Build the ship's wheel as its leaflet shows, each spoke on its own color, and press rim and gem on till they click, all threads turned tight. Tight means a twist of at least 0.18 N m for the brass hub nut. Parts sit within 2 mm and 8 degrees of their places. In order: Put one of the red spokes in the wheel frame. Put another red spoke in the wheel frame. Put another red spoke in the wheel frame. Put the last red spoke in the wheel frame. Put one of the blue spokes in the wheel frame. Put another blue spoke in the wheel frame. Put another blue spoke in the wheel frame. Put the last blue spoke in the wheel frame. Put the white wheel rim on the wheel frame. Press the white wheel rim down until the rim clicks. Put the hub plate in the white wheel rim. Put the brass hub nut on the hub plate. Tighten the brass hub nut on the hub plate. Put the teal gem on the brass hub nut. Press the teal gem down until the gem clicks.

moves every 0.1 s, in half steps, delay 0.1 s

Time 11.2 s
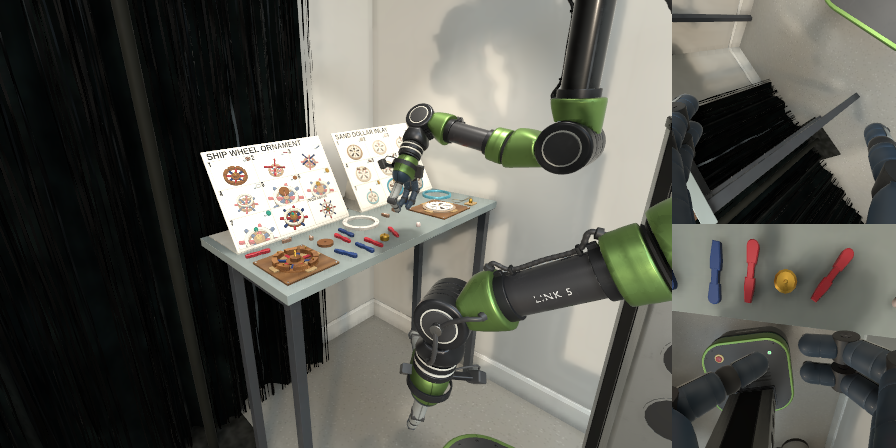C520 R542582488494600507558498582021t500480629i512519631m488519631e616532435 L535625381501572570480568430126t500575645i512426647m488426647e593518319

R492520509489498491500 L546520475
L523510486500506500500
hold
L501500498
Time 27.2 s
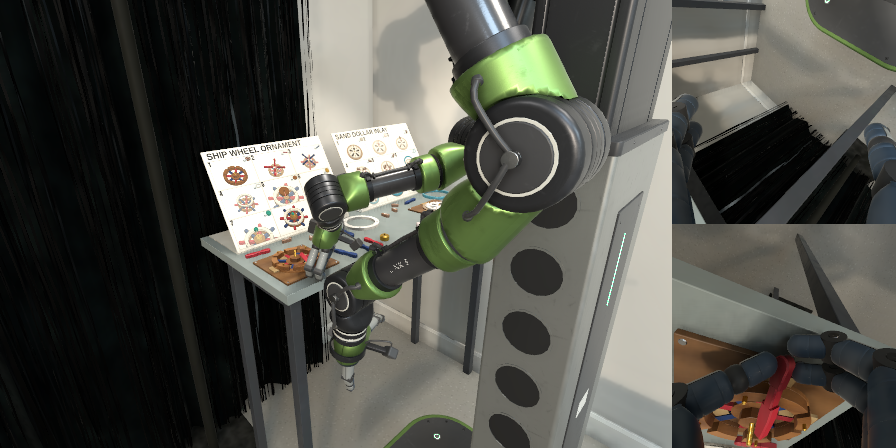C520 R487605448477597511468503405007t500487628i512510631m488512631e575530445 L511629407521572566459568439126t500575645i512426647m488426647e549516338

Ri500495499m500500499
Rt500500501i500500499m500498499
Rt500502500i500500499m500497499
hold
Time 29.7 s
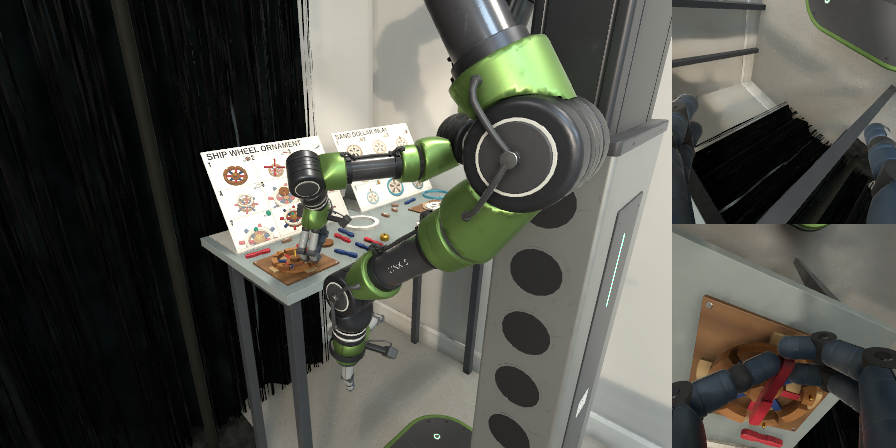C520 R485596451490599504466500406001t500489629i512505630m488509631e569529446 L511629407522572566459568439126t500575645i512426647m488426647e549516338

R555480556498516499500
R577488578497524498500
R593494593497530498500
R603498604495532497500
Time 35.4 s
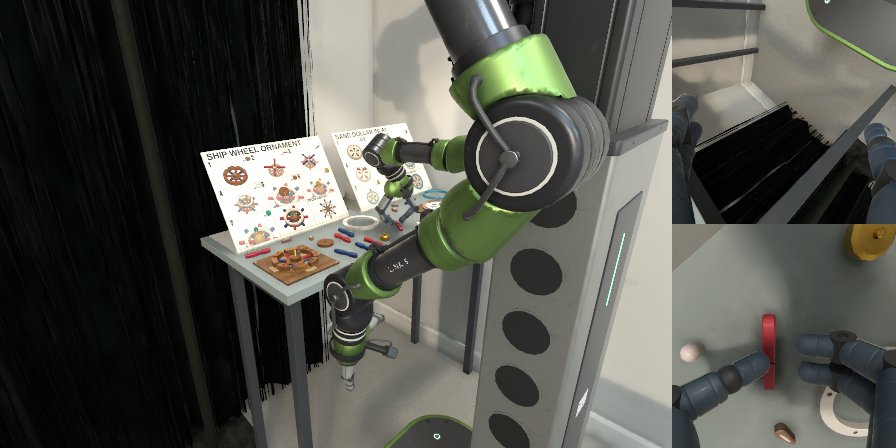C520 R544601518495600499404495473018t500481630i512517631m488517631e590532453 L511629408522572566459568439126t500575645i512426647m488426647e549516338

R506494478502470492500
hold
R501500498500496500500
R500500500
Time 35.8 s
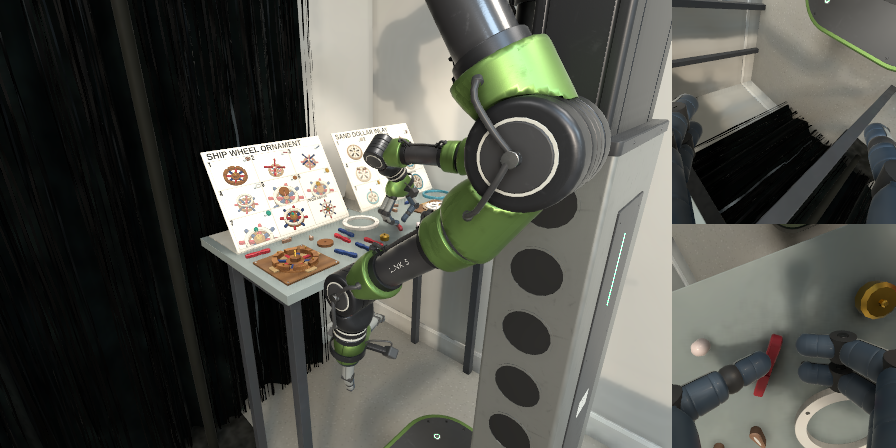C520 R545599513500600500412500452018t500482630i512517631m488517631e594532449 L511629407521572566459568439126t500575645i512426647m488426647e549516338

hold
R500500500500502500500
R502502508498512503500
R502504520499524506500
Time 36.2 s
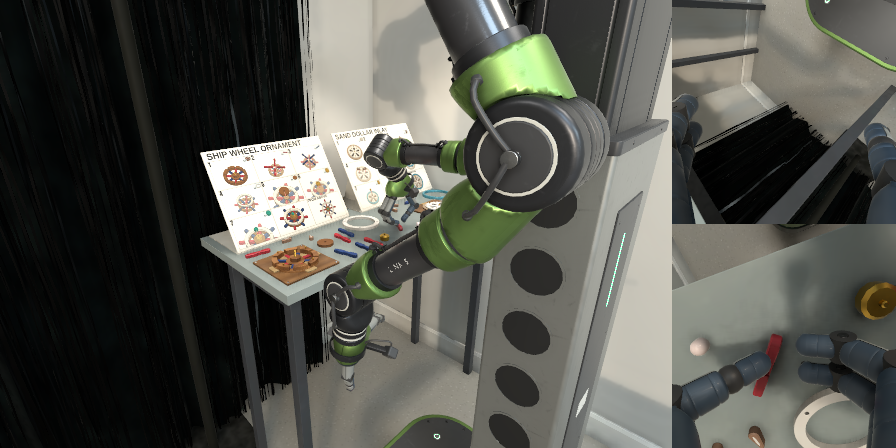C520 R545599513500600500412500452018t500482630i512517631m488517631e594532449 L511629408522572566459568439126t500575645i512426647m488426647e549516338

R502506532497540510500
R504508540497552512500
R504510540496554514500
R503510537496548511500
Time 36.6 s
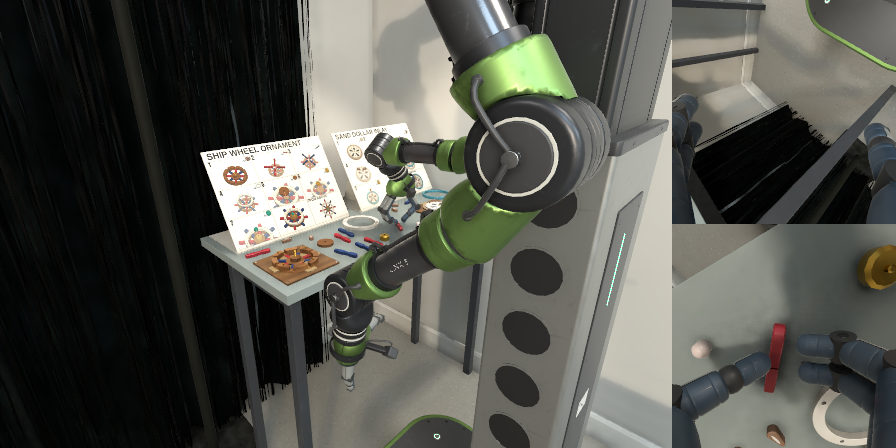C520 R545600517495600499405495470018t500482630i512517631m488517631e591532452 L511629408521572566459568439126t500575645i512426647m488426647e549516338

R503516525498530508500
R501524514
R500526504
R496520502500502500500
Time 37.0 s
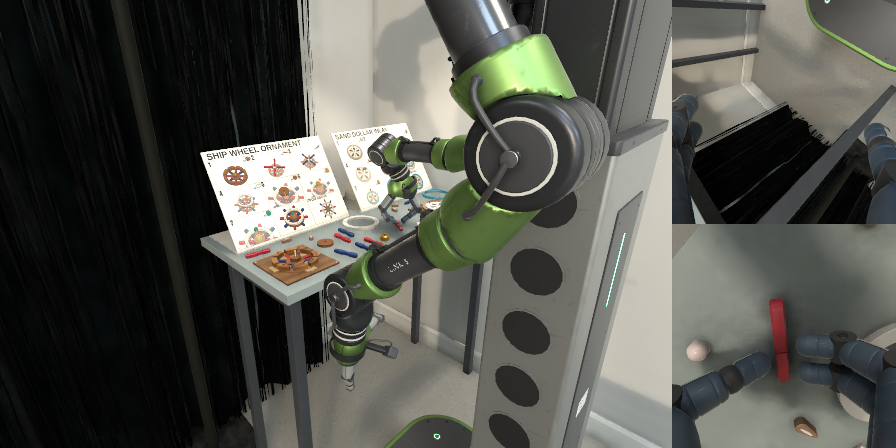C520 R546603522489599499401489491018t500482630i512517631m488517631e588532456 L511629408521572566459568439126t500575645i512426647m488426647e549516338

R496512500
R493504500
R492500498
R490498497
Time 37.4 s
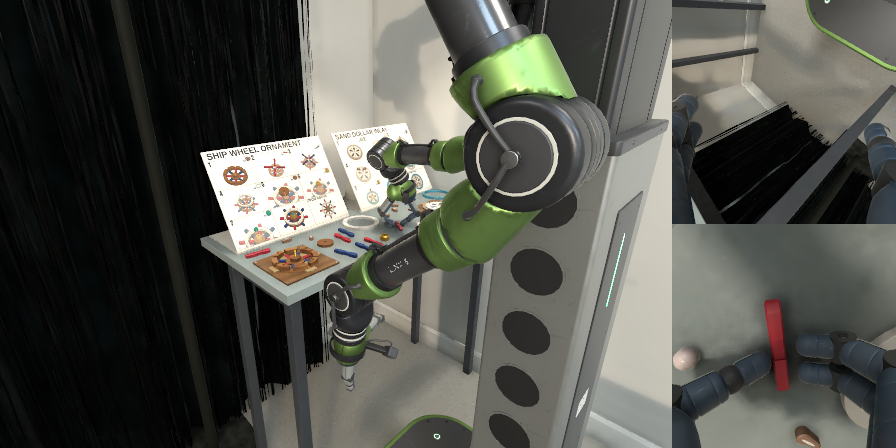C520 R545606523489599499401489492017t500482629i512517631m488517631e587531457 L511629408522572566459568439126t500575645i512426647m488426647e549516338

R488496497
R488494497
R487494499
R487494499
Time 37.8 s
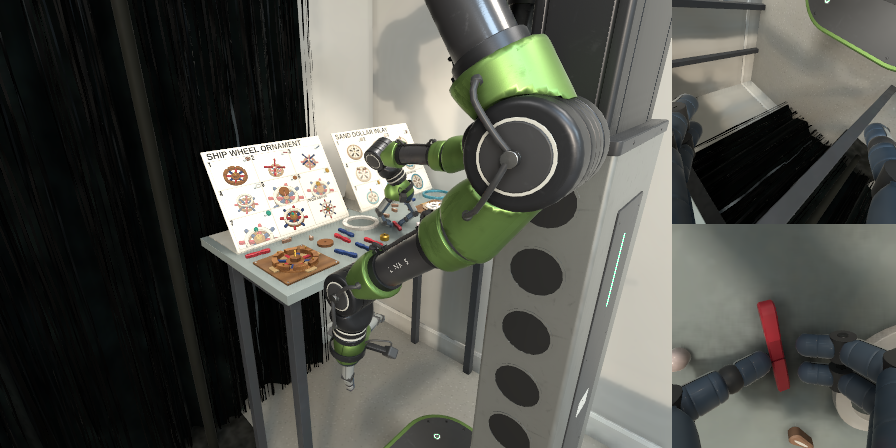C520 R543605522490599499401490491018t500482630i512517631m488517631e587531458 L511629408522572566459568439126t500575645i512426647m488426647e549516338

R487494499
R488494497
R491490495
R497486493500498500500
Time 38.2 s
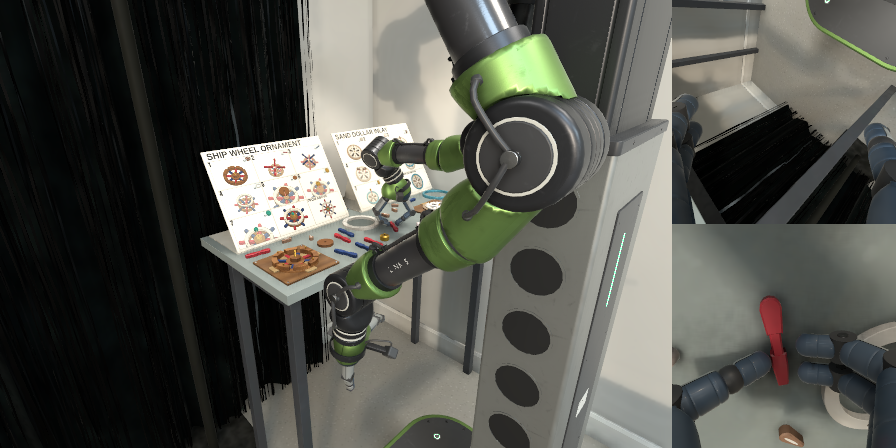C520 R541604522490599499401490491018t500482630i512517631m488517631e586531458 L511629408521572566459568439126t500575645i512426647m488426647e549516338

R502484489501488498500
R506482482501476494500
R512482472503456490500
R516482461505440487500
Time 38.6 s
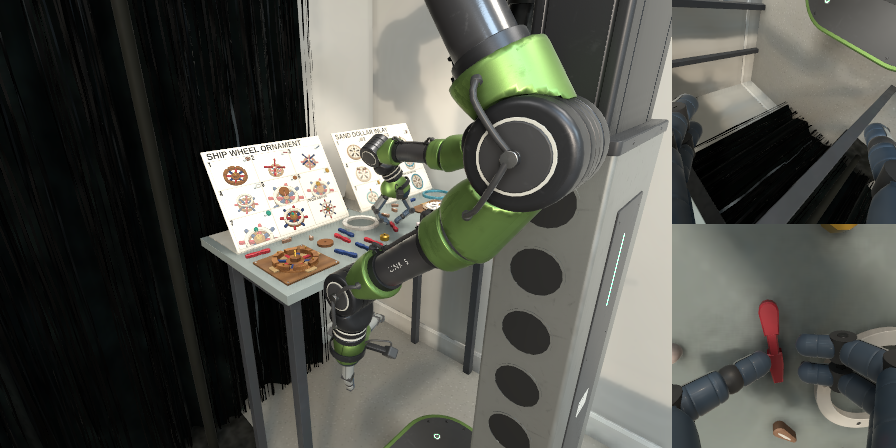C520 R541602521491600499401491486018t500482630i512517631m488517631e587531457 L511629408522572566459568439126t500575645i512426647m488426647e549516338

R518486457505436487500
R515490463504444489500
R512494477502464492500
hold
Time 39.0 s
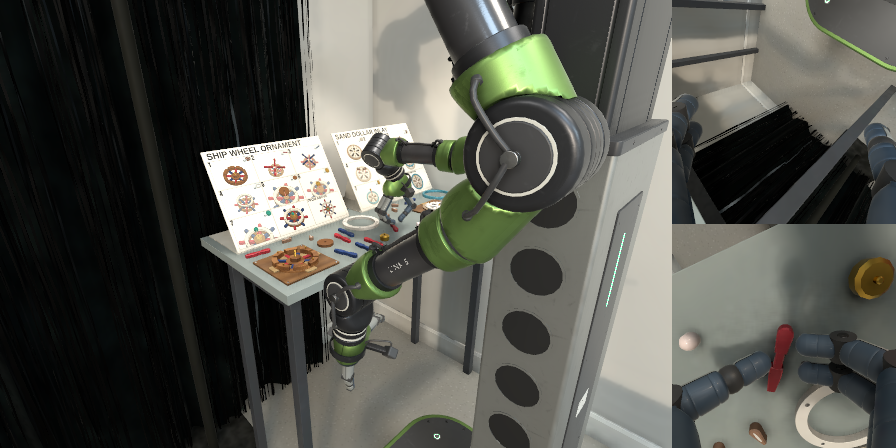C520 R543600515498600500411498454018t500482630i512517631m488517631e593532450 L511629408522572566459568439126t500575645i512426647m488426647e549516338

hold
hold
hold
R499520497500496500500
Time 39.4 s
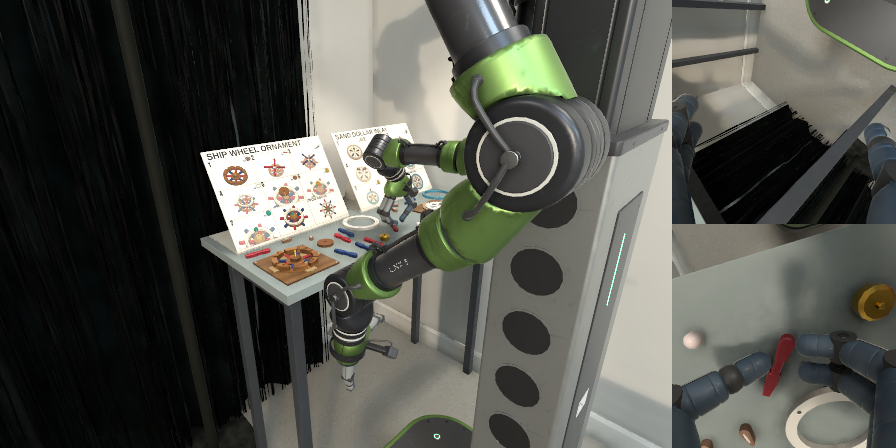C520 R544599513500600500415500447018t500482630i512517631m488517631e594532449 L511629408521572566459568439126t500575645i512426647m488426647e549516338

R499538497500492500500
R499546497
R500540500
R500524500
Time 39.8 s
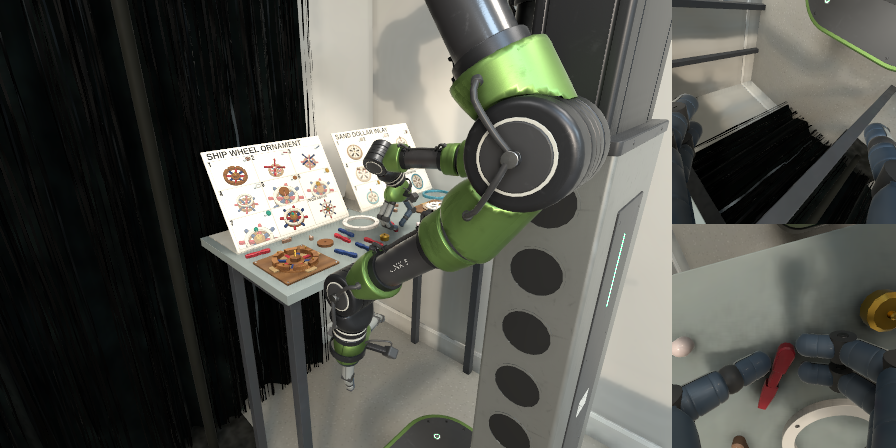C520 R544604513500600500417500444018t500482630i512517631m488517631e594532449 L511629408521572566459568439126t500575645i512426647m488426647e549516338

hold
hold
hold
Rt500503501i500495500m500495500
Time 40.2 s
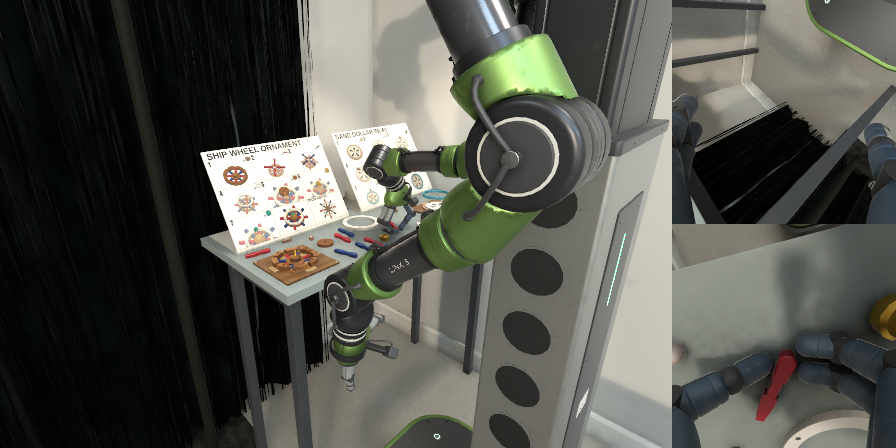C520 R544606513500600500417500444017t500483628i512517631m488517631e594532450 L511629407521572566459568439126t500575645i512426647m488426647e549516338

Rt500504501
Ri500495500m500495500
Rt500504501i500495500m500495500
Rt500499501i500495500m500499500
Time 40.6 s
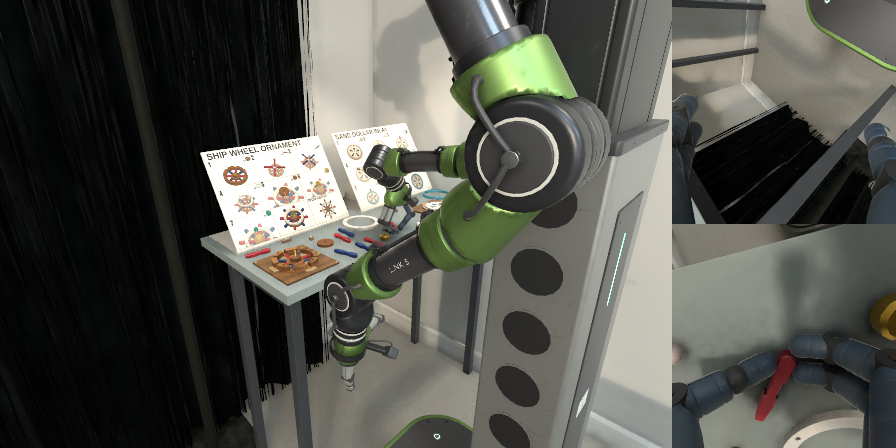C520 R544606513500600500417500444009t500486628i512512631m488513631e594532450 L511629408521572566459568439126t500575645i512426647m488426647e549516338

Ri500495500
Ri500495500
Rt500501500i500500499m500498499
R501506498t500502500i500501499m500497499
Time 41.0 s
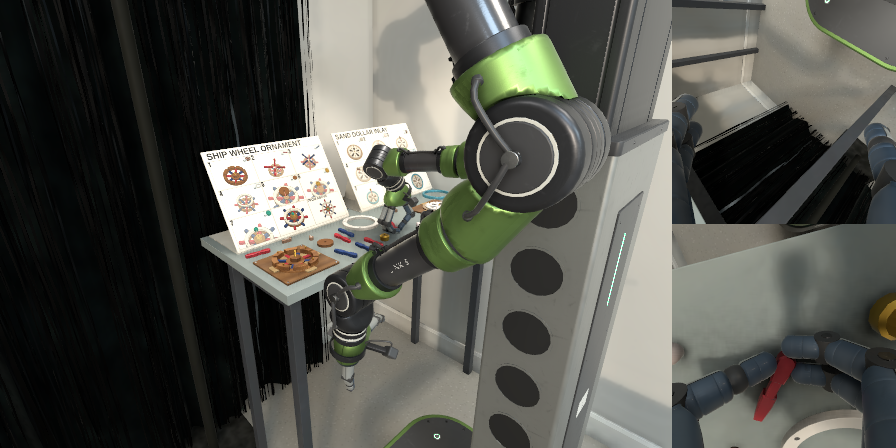C520 R544606513500600500417500444006t500486628i512506631m488512631e594532450 L511629407521572566459568439126t500575645i512426647m488426647e549516338

hold
hold
R501496498
R500484496
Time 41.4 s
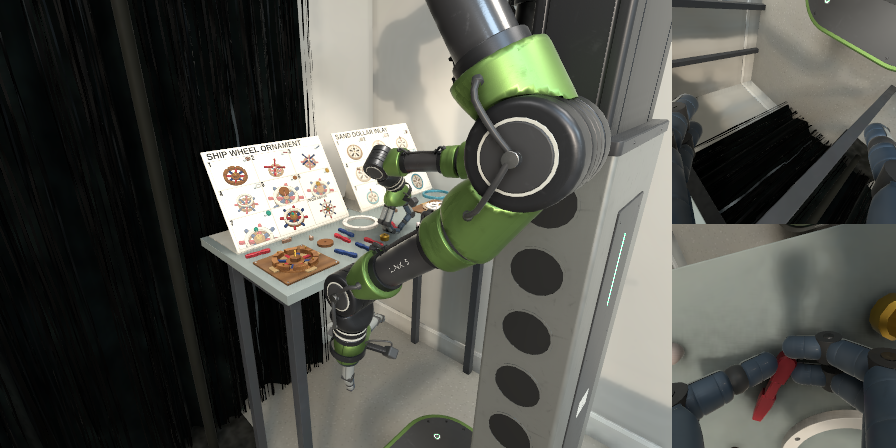C520 R544606513500600500417500444006t500487628i512508630m488512631e594532450 L511629407521572566459568439126t500575645i512426647m488426647e549516338

R491468488500496500500
R478450475500492500500i500499500
R458436454500486500500t500502499
R441428432500482500500
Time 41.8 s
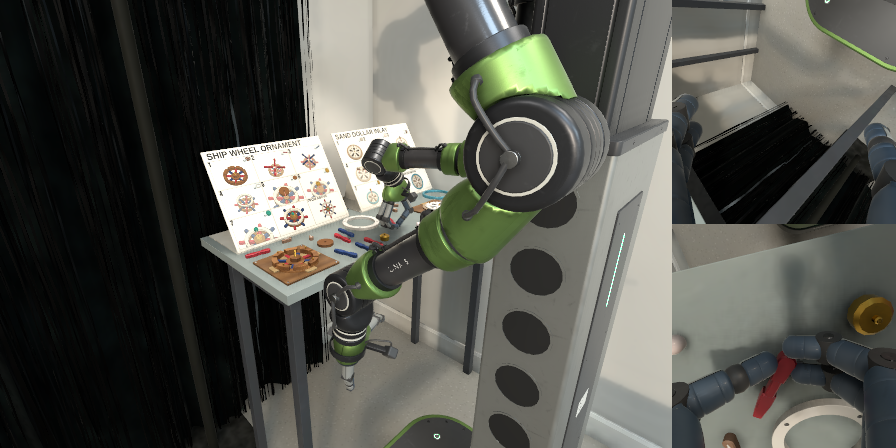C520 R542601511500600500419500442006t500487629i512508630m488512631e595532449 L511629408522572566459568439126t500575645i512426647m488426647e549516338

R422440412500476500500
R410460397499472502500
R402480390499470502500
R399492388499468502500
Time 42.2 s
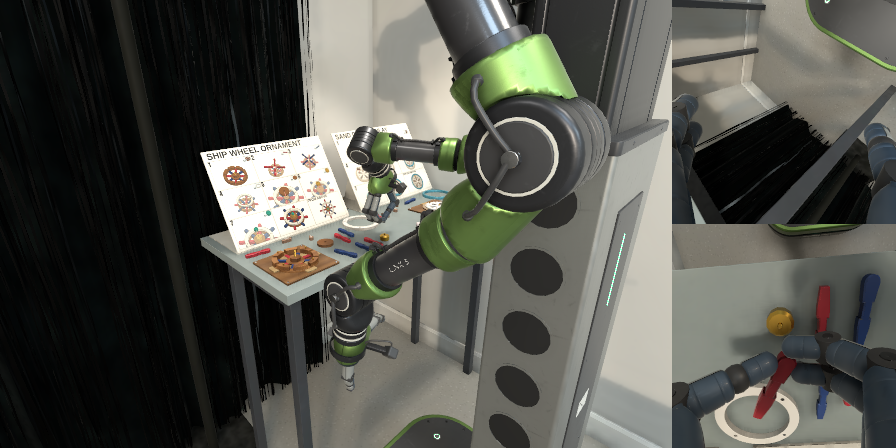C520 R529592497500600501428501431005t500487629i512507630m488512631e595532449 L511629408521572566459568439126t500575645i512426647m488426647e549516338

R399496388499468502500
R398500386499468502500
R398500386499468502500
R398500386499468502500
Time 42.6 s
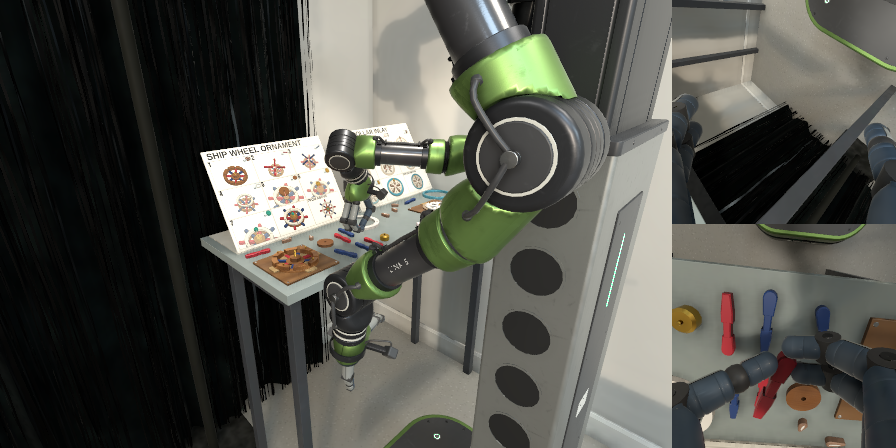C520 R512591478499600502441501419005t500487629i512507630m488512631e588532451 L511629408521572566459568439126t500575645i512426647m488426647e549516338

R398500386499468502500
R401504389498470503500
R412520401498472503500
R426536416498478503500
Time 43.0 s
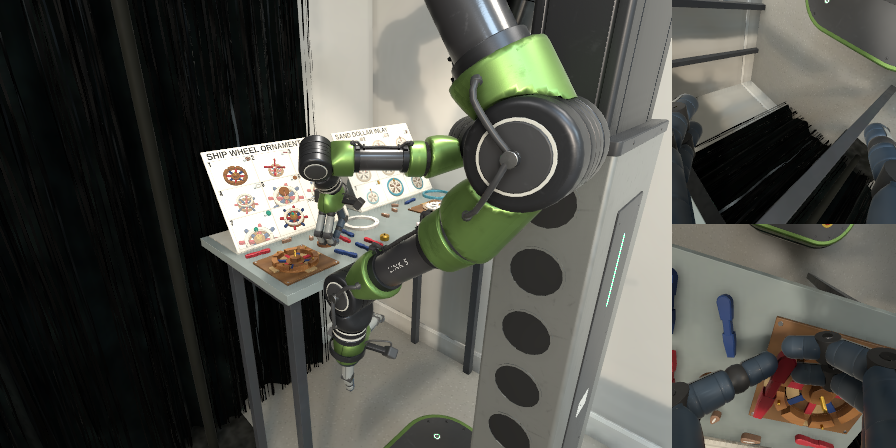C520 R495592460498600502457501410005t500487629i512507630m488512631e575530449 L511629407522572566459568439126t500575645i512426647m488426647e549516338

R449546441499484502500
R467544462499490502500
R484530481499494502500
hold
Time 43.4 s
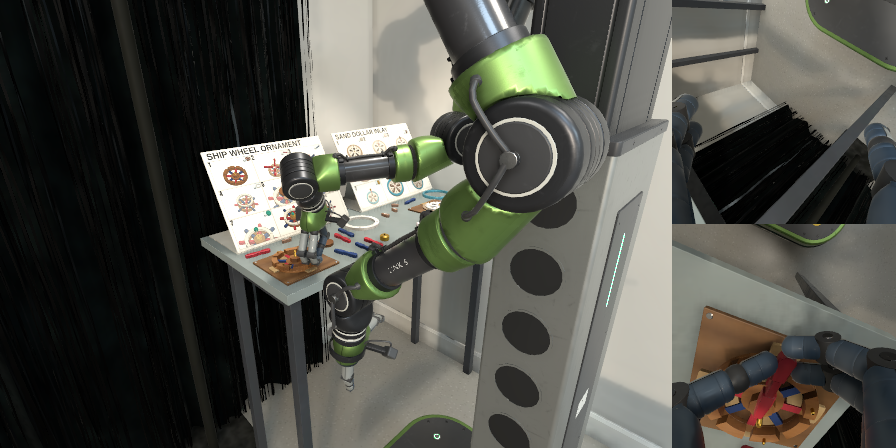C520 R486599450498600502466501406005t500487629i512507630m488512631e565528445 L510629407522572566459568439126t500575645i512426647m488426647e549516338

hold
R503500499
hold
hold
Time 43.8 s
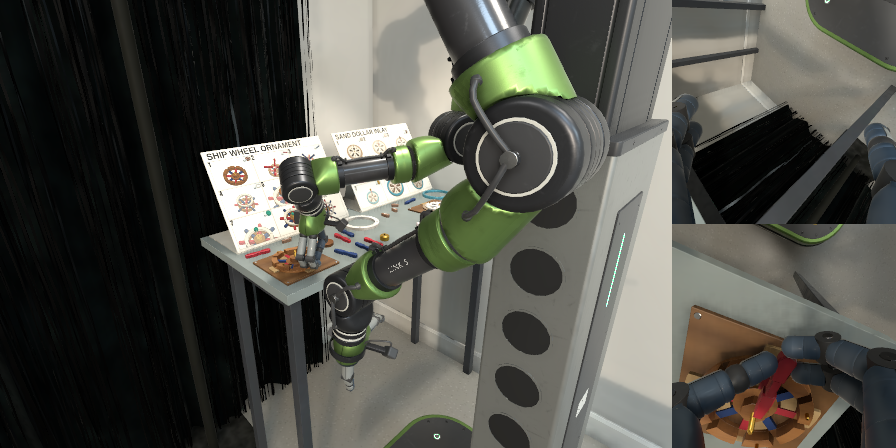C520 R485600449497600501466500406005t500487629i512507630m488512631e564527445 L511629407522572566459568439126t500575645i512426647m488426647e549516338

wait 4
R503502502
R503506502
R503510502
R503514502
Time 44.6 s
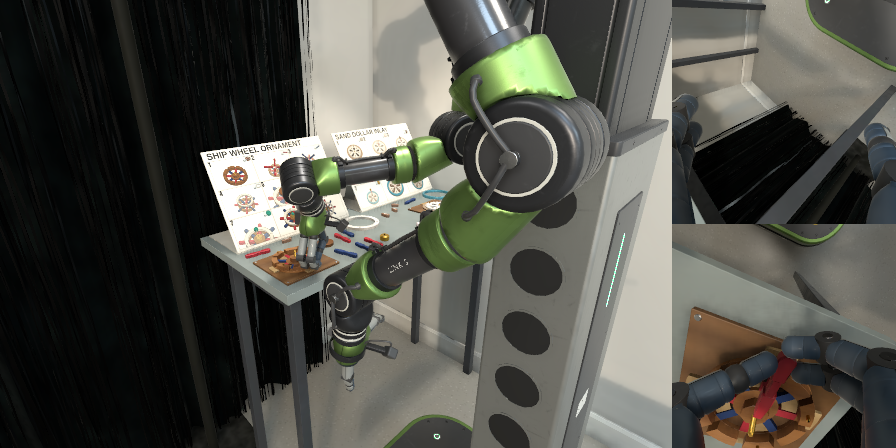C520 R485601449497600501466500406005t500487629i512507630m488512631e564527445 L511629407522572566459568439126t500575645i512426647m488426647e549516338

R502516501
R502516501
hold
hold
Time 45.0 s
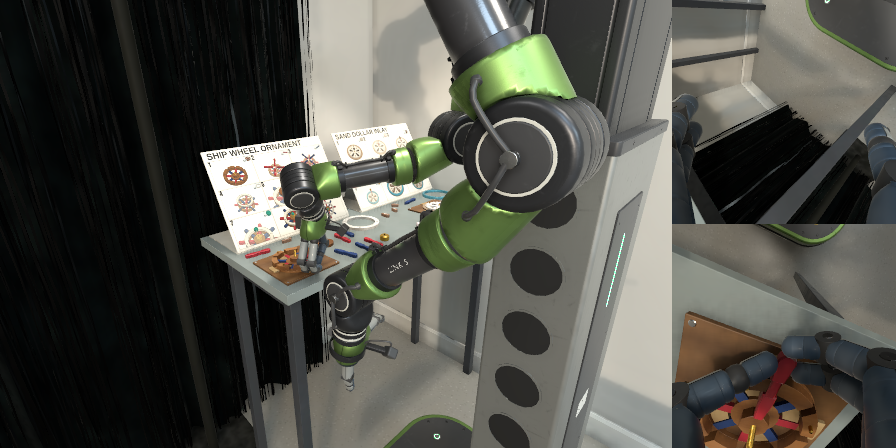C520 R486603449497600501466500406005t500487629i512507630m488512631e564527445 L511629407522572566459568439126t500575645i512426647m488426647e549516338

hold
hold
Rt500501500m500499500
R503496499t500501500m500499500
R503494499t500498500i500502500m500502500
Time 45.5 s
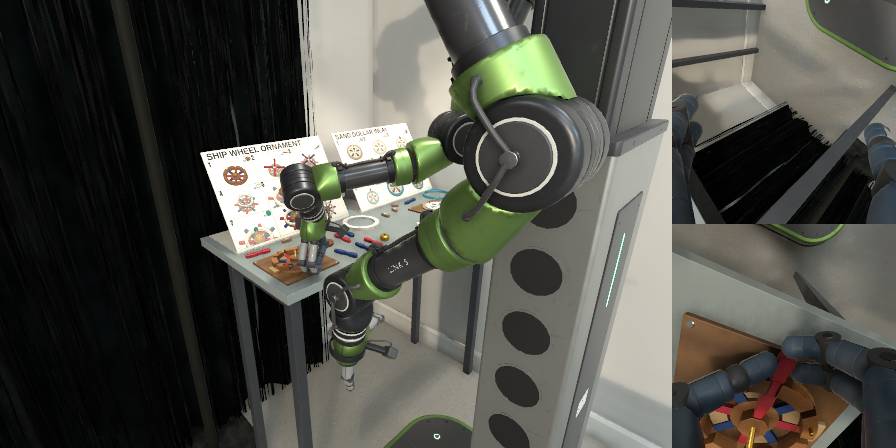C520 R486604449497600501466500406006t500487629i512507630m488512631e564527445 L511629407522572566459568439126t500575645i512426647m488426647e549516338

R503490499t500497500i500503500m500503500
R500480500t500496500i500505500m500504500
R501464503i500506500m500504500
R505446515500506500500i500506500m500502499
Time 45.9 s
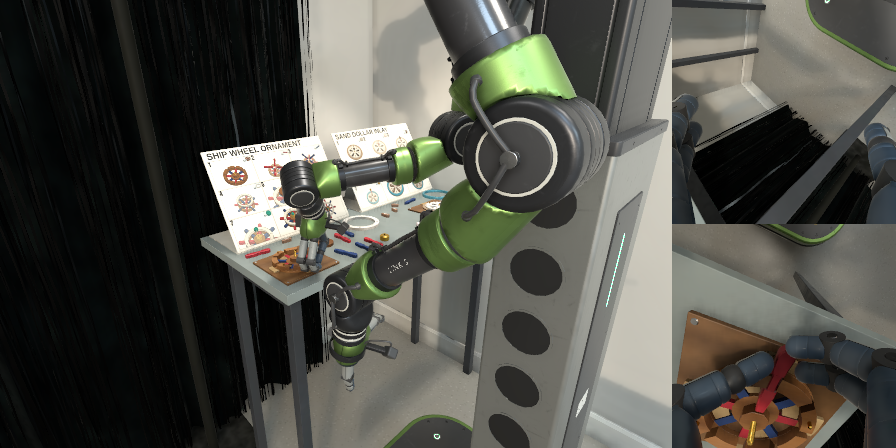C520 R485601449497600501466500406012t500483629i512511630m488515632e564527445 L511629407522572566459568439126t500575645i512426647m488426647e549516338

R509434531500514500500
R513446559501528503500
R519468586500542504500i500502501
R525488610499554509500
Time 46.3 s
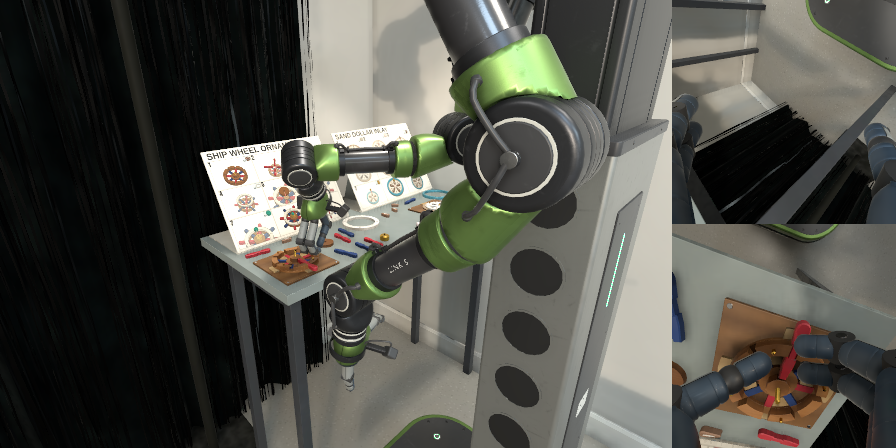C520 R487592455496600501457500410016t500482629i512516630m488517631e566528447 L511629407522572566459568439126t500575645i512426647m488426647e549516338

R529496627502562513500
R530498637503568514500
R531498642503570514500
R532500641504570512500
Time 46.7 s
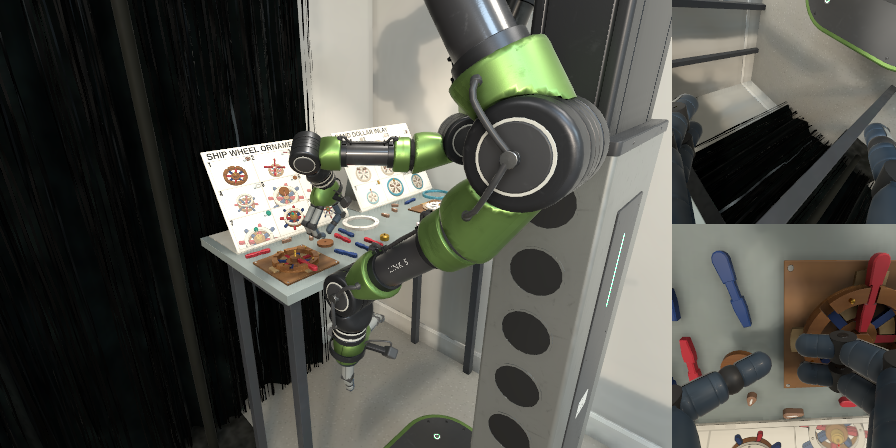C520 R491591477490599504428496431017t500482629i512517631m488517631e569529452 L511629408522572566459568439126t500575645i512426647m488426647e549516338

R532504638504568512500
R527520623505562508500
R522536604502552504500
R516542575501536498500
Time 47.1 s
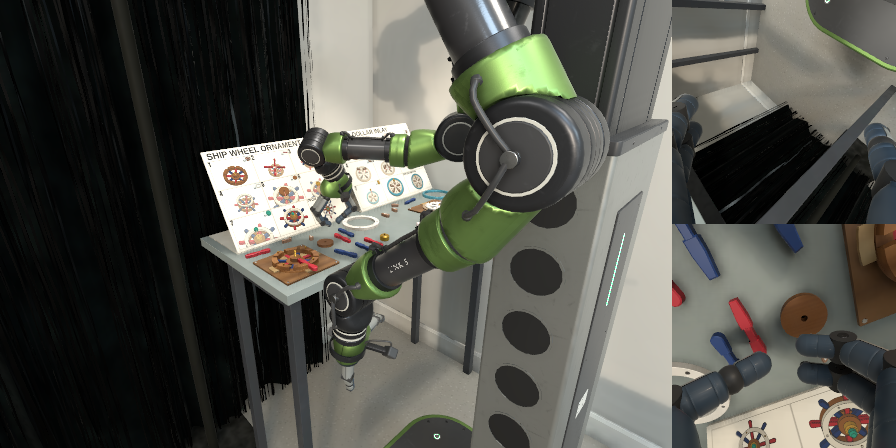C520 R496593499487599510408492463017t500482629i512517631m488517631e568528458 L511629408522572566459568439126t500575645i512426647m488426647e549516338

R511536548499524495500
R507522523499512495500
hold
hold
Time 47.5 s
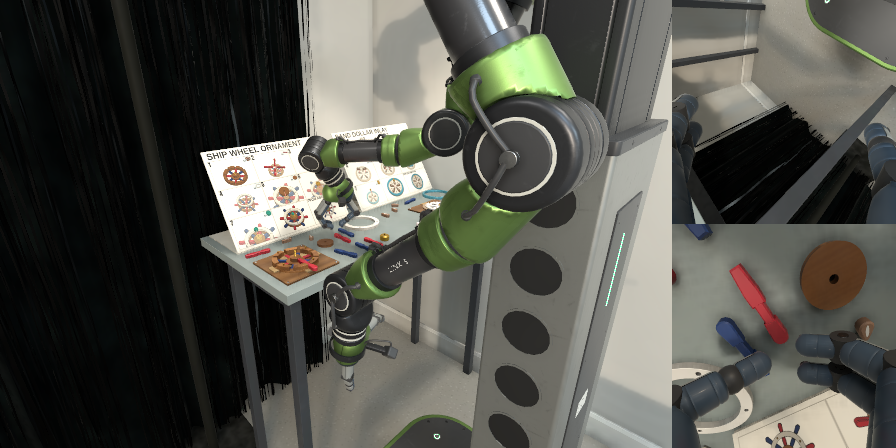C520 R497599507491599511403494476017t500482629i512517631m488517631e563526463 L510629408522572566459568439126t500575645i512426647m488426647e549516338

hold
hold
R501514503
R501528505500502500500
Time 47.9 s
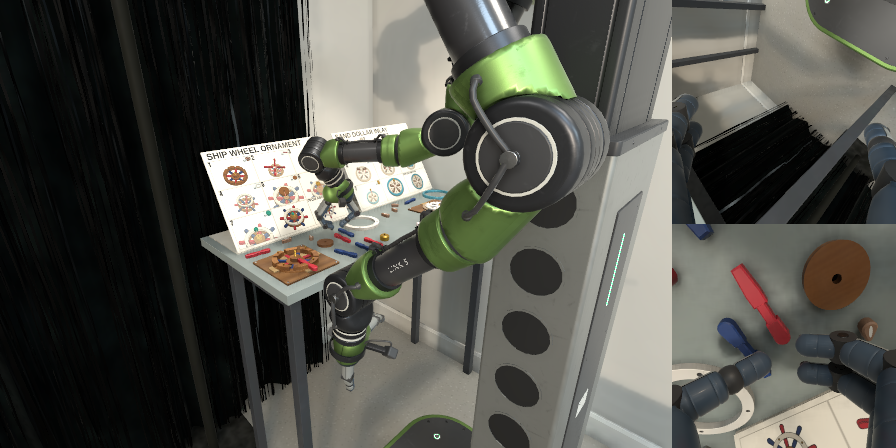C520 R498599507491599511403494476017t500482629i512517631m488517631e563526463 L511629408522572566459568439126t500575645i512426647m488426647e549516338

R501536505
R502534504
R502528501
R503520499
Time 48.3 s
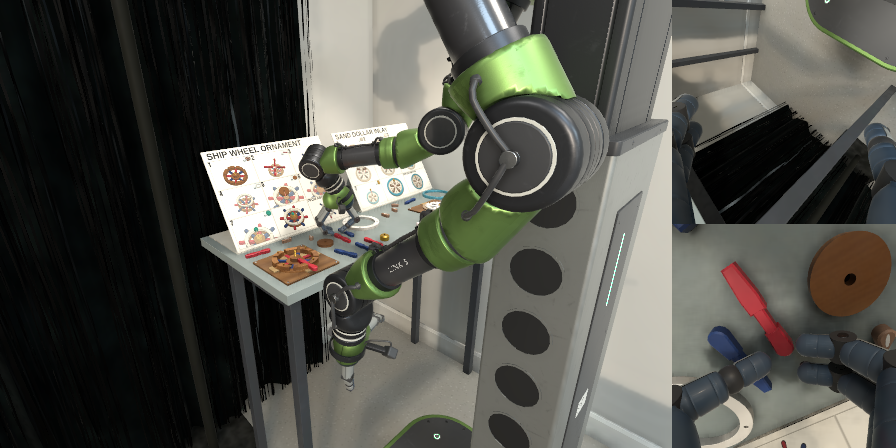C520 R498605508491599511403494477017t500482629i512517631m488517631e561525464 L511629408522572566459568439126t500575645i512426647m488426647e549516338

R501512498
Rt500499501
hold
Rt500499502
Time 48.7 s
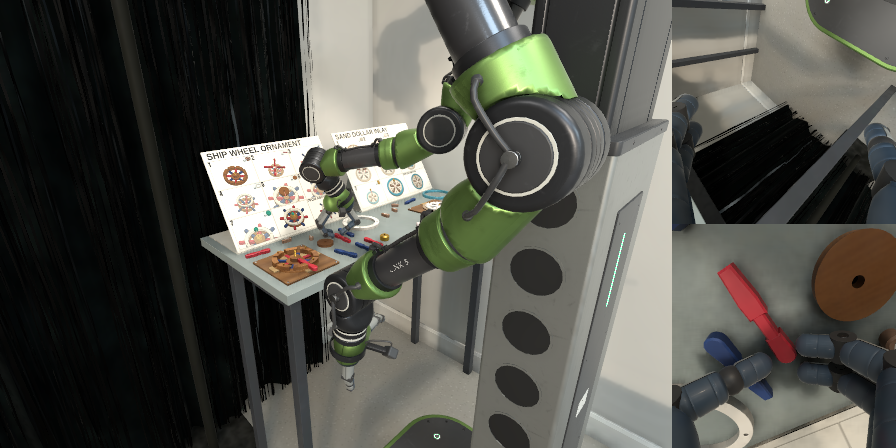C520 R498606508492599512403494477016t500483628i512517631m488517631e560525464 L511629408522572566459568439126t500575645i512426647m488426647e549516338

hold
Rt500498503
Rt500503502i500495500m500495500
hold
Rt500504501i500495500m500495500
Rt500504501i500495500m500495500
Rt500499501i500499500m500495500
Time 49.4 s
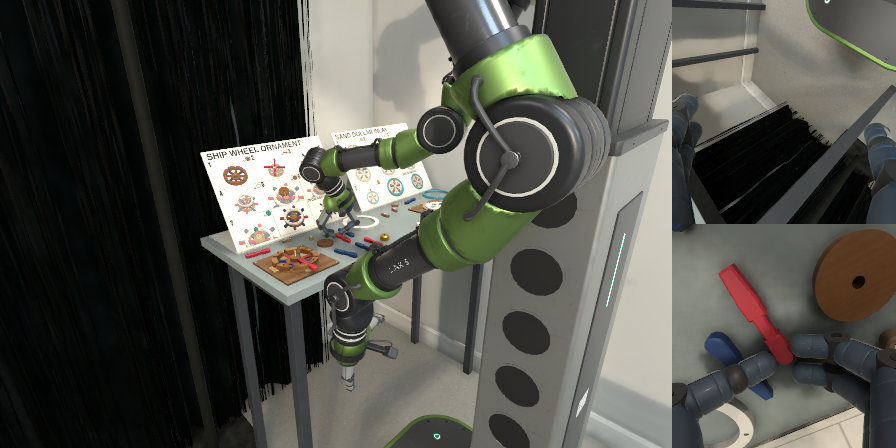C520 R498606508492599512403494477009t500486628i512513631m488512631e560525464 L511629408521572566459568439126t500575645i512426647m488426647e549516338

R501506498t500498501m500495500
Rm500495500
Rt500501500i500498499m500500499
Rt500502500i500497499m500500499
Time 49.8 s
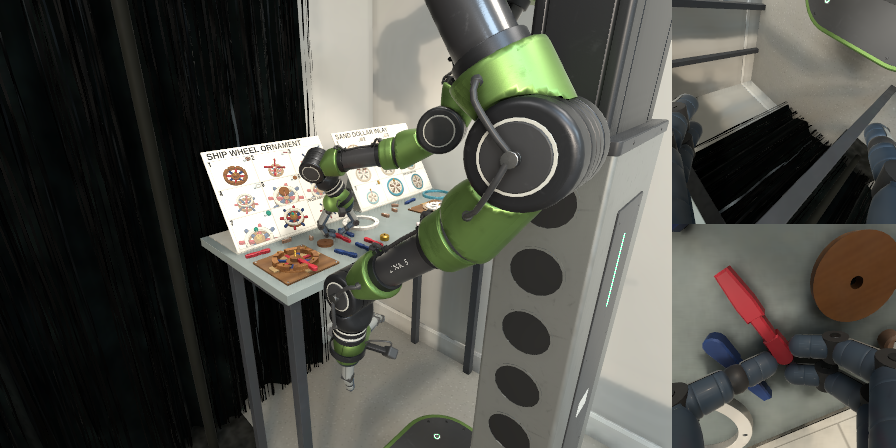C520 R498606508491599511403494477006t500486628i512512631m488507631e560525464 L511629407522572566459568439126t500575645i512426647m488426647e549516338

hold
hold
hold
R501494498
R502484497
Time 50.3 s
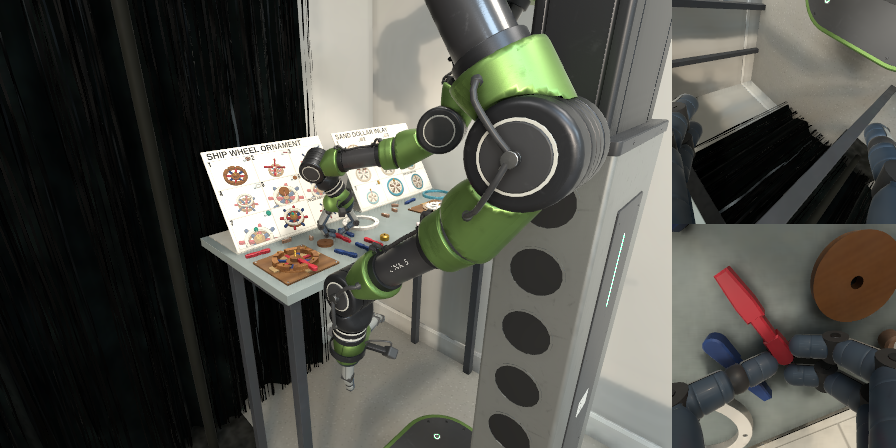C520 R498606508491599511403494477005t500487628i512512630m488507630e560525464 L511629408522572566459568439126t500575645i512426647m488426647e549516338

R500466493500508500500
R498450485501518503500t500502499
R496436472507536523500
R494430459513552540500
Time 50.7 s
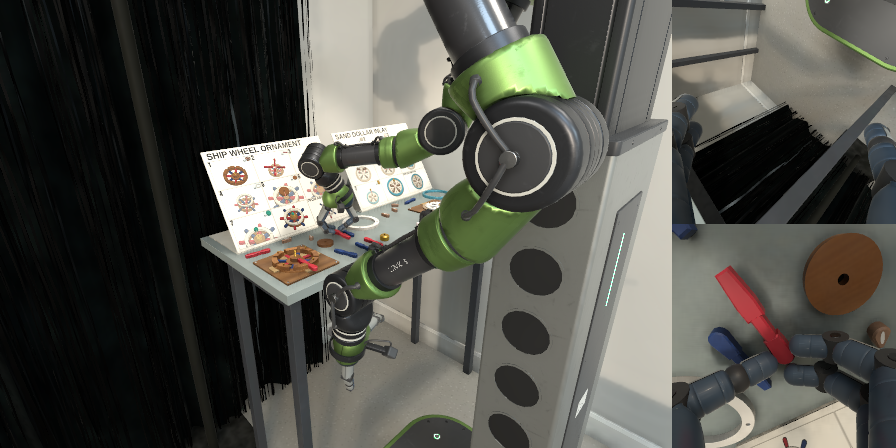C520 R497602507491599512402494481005t500487629i512512631m488507630e562525464 L510629408522572566459568439126t500575645i512426647m488426647e549516338

R491442448510568550500
R488460442501576549500
R486480438488582539500
R481492438478582529500
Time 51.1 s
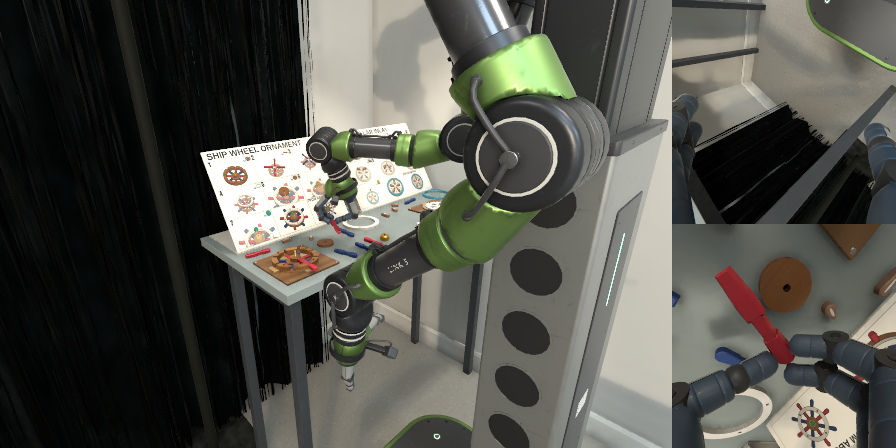C520 R495592500474594524406470514005t500487628i512512631m488507630e573529458 L511629408522572566459568439126t500575645i512426647m488426647e549516338

R479498438470584515500
R479498438466584506500
R478498440465584493500
R478502440465582484500
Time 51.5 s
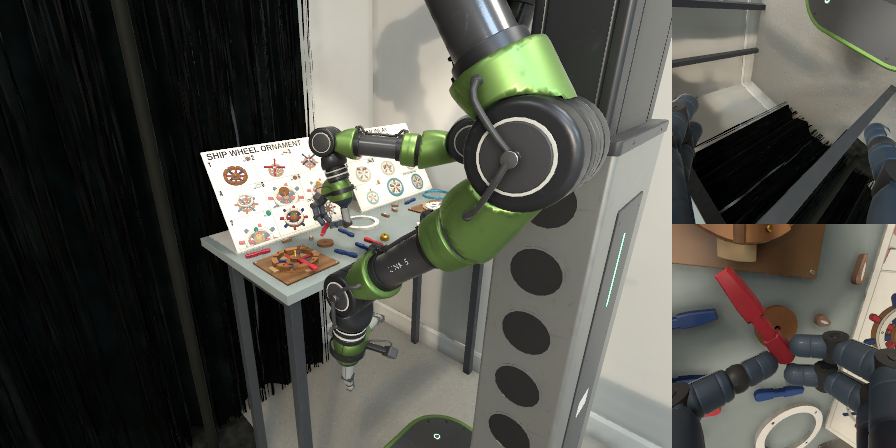C520 R492591490474593524428464560005t500487628i512512631m488507630e574530457 L511629408522572566459568439126t500575645i512426647m488426647e549516338

R481518447469574477500
R483534455475564476500
R488544469483546474500
R491544480488530477500
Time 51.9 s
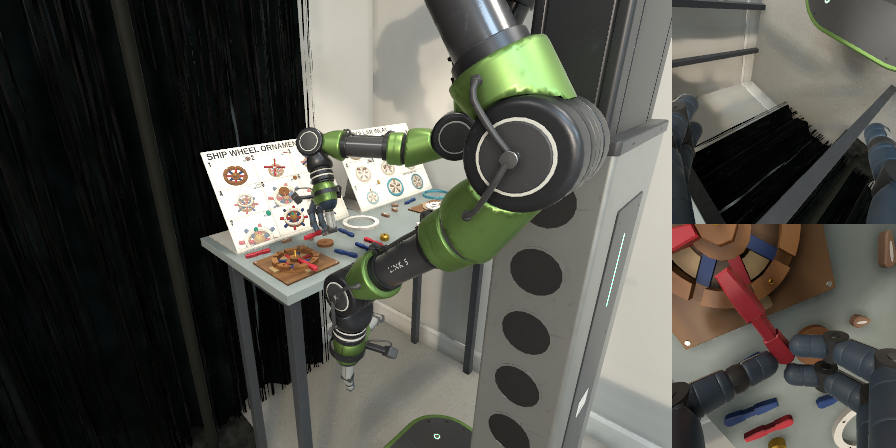C520 R489594480494599515459484590005t500487628i512512631m488507630e566527459 L511629408522572566459568439126t500575645i512426647m488426647e549516338

R494530490493516484500
hold
Rt500502500
Rt500501500m500501500
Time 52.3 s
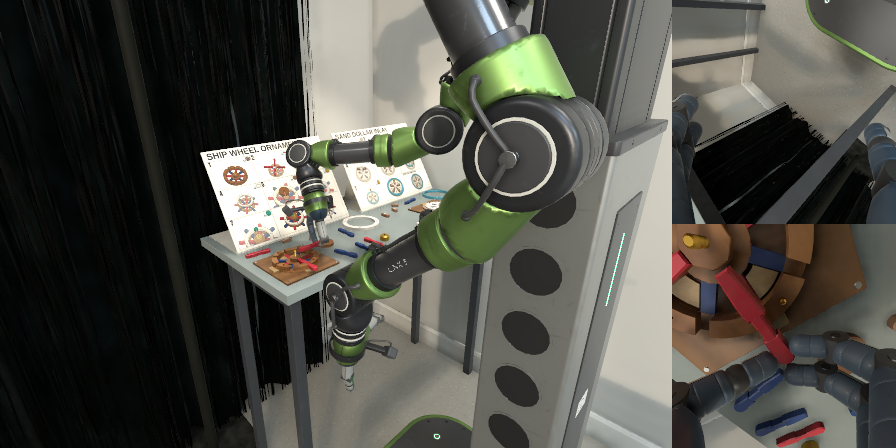C520 R487600478507599510471492595005t500487628i512512631m488507630e558524462 L510629408522572566459568439126t500575645i512426647m488426647e549516338

hold
hold
R504502498502498497500
R503504495504498493500
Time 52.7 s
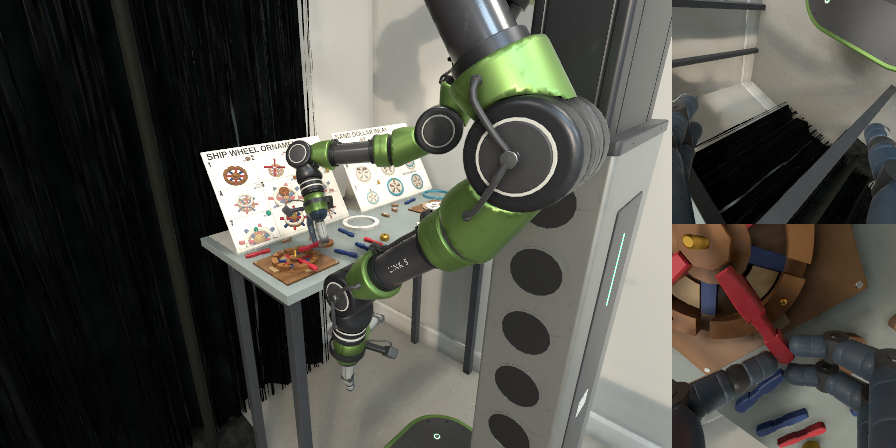C520 R487600478506599510471492595006t500487629i512512631m488507630e558524462 L511629408522572566459568439126t500575645i512426647m488426647e549516338

R503506495
R502508497
hold
hold
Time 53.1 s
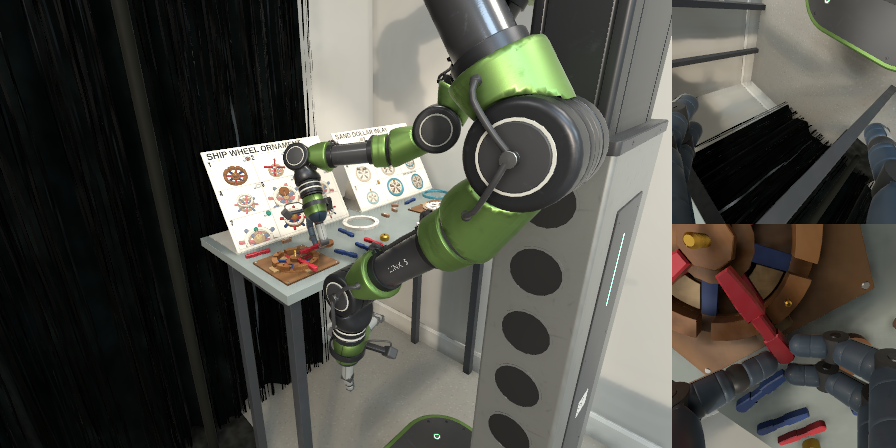C520 R488601477509599512470492595006t500487629i512512631m488507630e557524462 L510629408522572566459568439126t500575645i512426647m488426647e549516338

hold
R503500499
hold
hold
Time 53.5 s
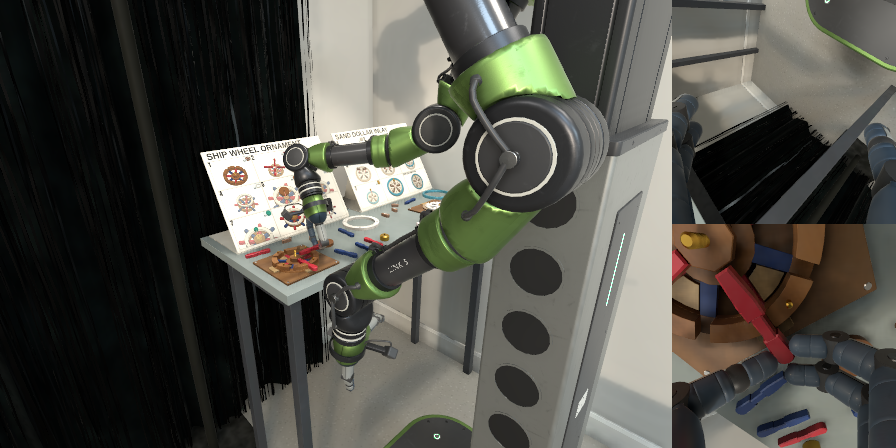C520 R488601477509599512470492595006t500487629i512512631m488507630e557524461 L511629408522572566459568439126t500575645i512426647m488426647e549516338

R503502499
R502506501500498500500
R502510501
R502512501
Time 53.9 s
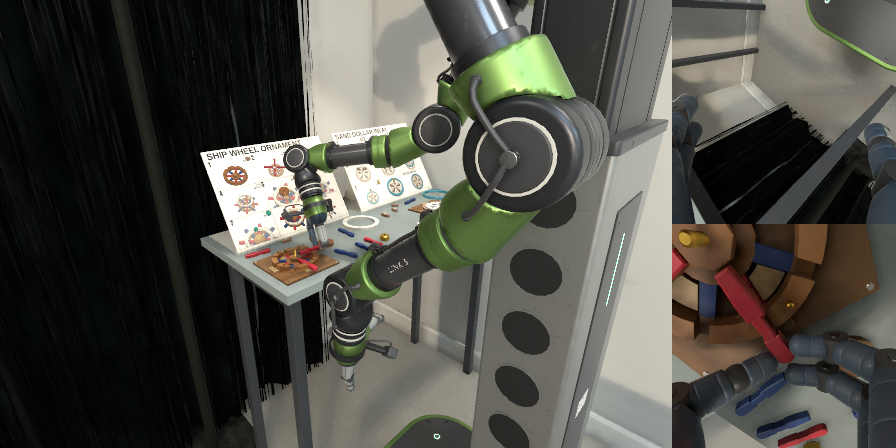C520 R488602477509599512469492595006t500487629i512512631m488507630e557524462 L511629408522572566459568439126t500575645i512426647m488426647e549516338

hold
hold
hold
R501500498
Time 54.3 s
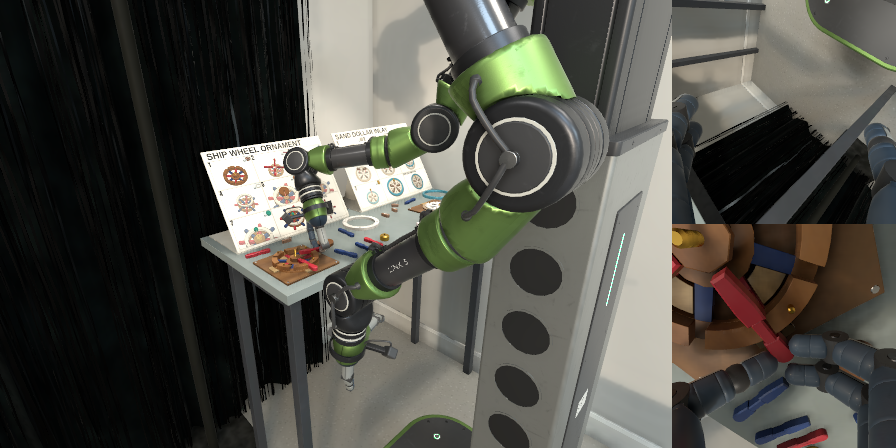C520 R488603477509599512469492595006t500487629i512512631m488507630e556523462 L510629408522572566459568439126t500575645i512426647m488426647e549516338

hold
hold
hold
Ri500498499
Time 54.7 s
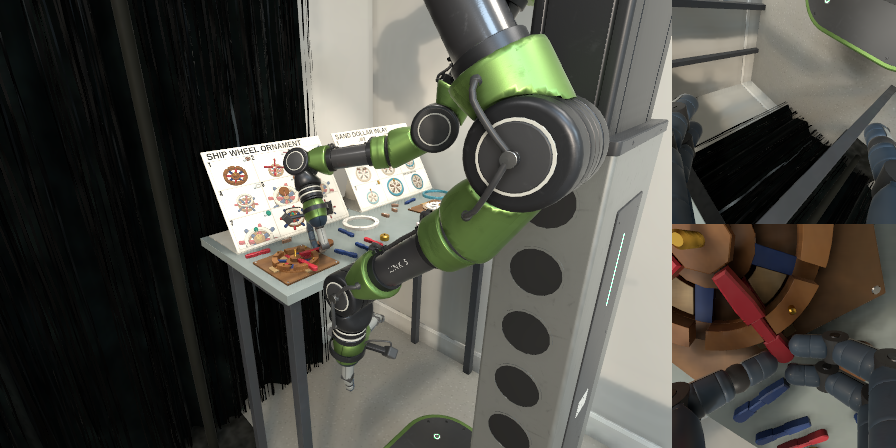C520 R488603477509599512469492595006t500487629i512512631m488507630e556523462 L511629408522572566459568439126t500575645i512426647m488426647e549516338

R502496501t500501500i500499500
R502494501t500499500i500501500m500501500
R503490499t500498500i500502500m500503500
R503478499t500496500i500504500m500504500
